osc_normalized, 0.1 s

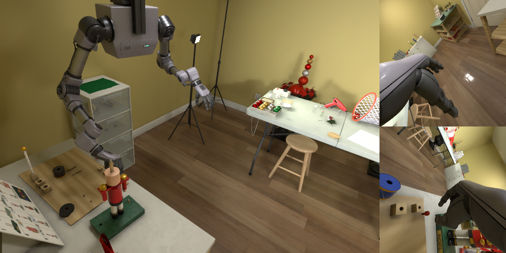R 398 -347 87, 48 -13 -87, 48 87 14, 13, tips 15 26 125, 22 66 126, 5 43 74, -11 40 66, -27 38 60. L 306 345 240, 10 12 -99, -99 6 -9, 96, tips 15 12 123, 26 -105 124, 5 -106 125, -16 -106 122, -40 -102 103. Base. Camera 1222 -704 898, -60 62 -51, 68 73 7

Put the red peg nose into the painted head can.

[0.001, -0.001, -0.006, 0.000, 0.000, 0.000, 0.72, 0.000, 0.000, 0.000, 0.000, 0.000, 0.000, 0.000, 0.000, 0.000, 0.000, 0.000, 0.000, 0.000, 0.000, 0.000, 0.000, 0.000, 0.000, 0.000, 0.000, 0.000, -1.00, 0.000, 0.000, 0.000, 0.000, 0.000, 0.000, 0.000, 0.000, 0.000, 0.000, 0.000, 0.000, 0.000, 0.000, 0.000, 0.000, 0.000, 0.000]
